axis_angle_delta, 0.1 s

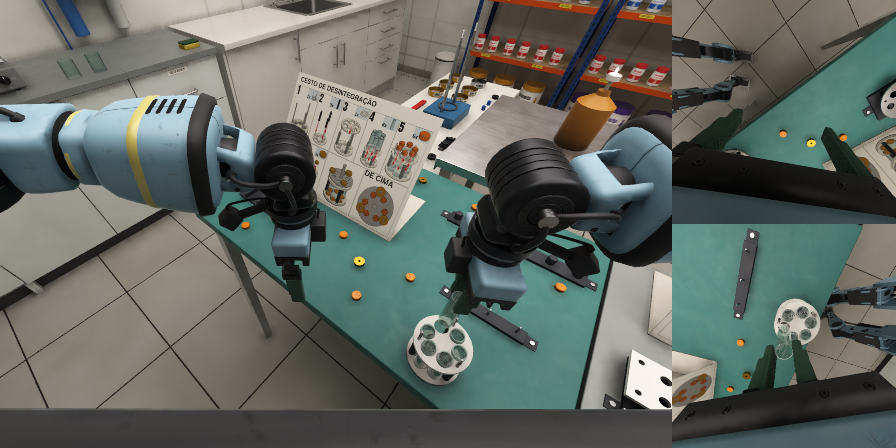R 334 -184 175, 0 0 -100, -99 14 0, 23. L 411 59 150, 0 -1 -100, 100 -1 0, 110. Base. Head 0 47. Camera 121 0 560, 68 0 -73, 0 -100 0

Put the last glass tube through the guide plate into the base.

right position: 0.0 0.0 -1.2; gripper: 0.0
left position: 0.0 0.0 0.0
base: 0.0 0.0 0.0
